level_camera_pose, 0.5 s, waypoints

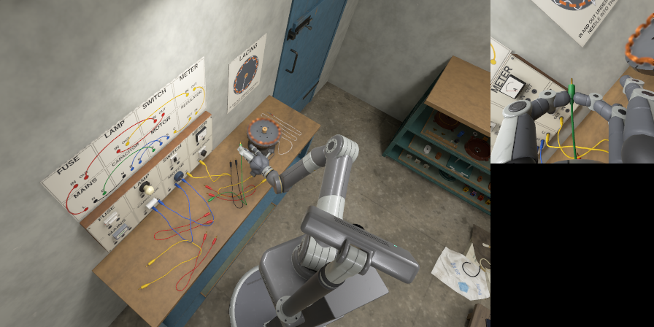R 82 1350 936, -67 5 74, 46 81 37, 5, tips 0 -16 159, 30 94 177, 0 12 162, -30 94 176. Base. Camera 2381, 6 85 53, 100 -7 0
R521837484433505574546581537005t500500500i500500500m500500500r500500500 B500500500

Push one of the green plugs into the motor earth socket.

R519834476432510573564555553000t500516490m500475483r500501500
